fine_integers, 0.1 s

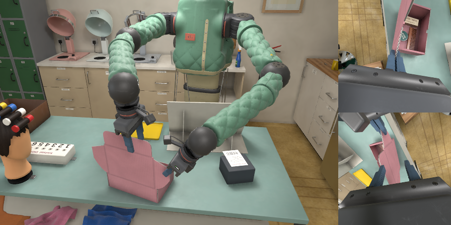R 1048 -11 1190, -18 1 -98, 97 -13 -18, 53. L 1009 83 1057, -9 -58 -81, -99 13 2, 2. Base. Camera 1652 298 1638, -85 -27 -45, -30 95 0
104757,-1141,118971,-22555,-19822,1952,5317,100905,8304,105678,17243,-19491,5428,201,0,0,0

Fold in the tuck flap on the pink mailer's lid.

105123,-1766,116864,-22743,-19745,1900,5317,100911,8287,105671,17264,-19527,5390,0,0,2,1
